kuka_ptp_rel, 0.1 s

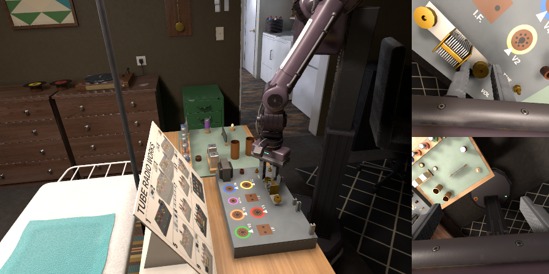R joints 149 -12 -117 70 -79 67 163, 436 88 574, 0 0 -100, 0 -100 0, 110. L joints 52 109 -116 105 -27 -2 152, 129 547 78, 0 0 -100, 94 -34 0, 30. Torso joints 934. Base. Camera 41 1250 595, 35 -81 -46, -93 -37 -5

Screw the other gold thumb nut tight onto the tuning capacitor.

R: PTP_REL {A1 0.09, A2 -0.06, A3 -0.08, A4 -0.08, A5 -0.03, A6 0.14, A7 -0.09}
L: PTP_REL {A1 1.05, A2 0.25, A3 -0.54, A4 0.05, A5 -0.57, A6 -0.15, A7 3.04}
L: GRIP(17.8)
